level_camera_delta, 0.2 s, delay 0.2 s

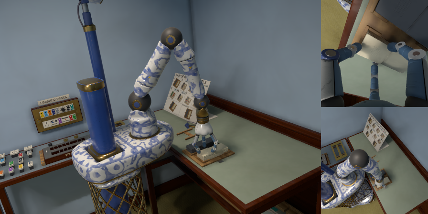R 137 695 1234, 0 100 0, 89 0 46, 61, tips 0 -38 146, 33 19 146, -33 19 146. Base. Camera 760, -4 34 94, 99 13 0

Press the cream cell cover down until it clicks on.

R501499500500501500479t500509499i492495499m508495499 B500500500
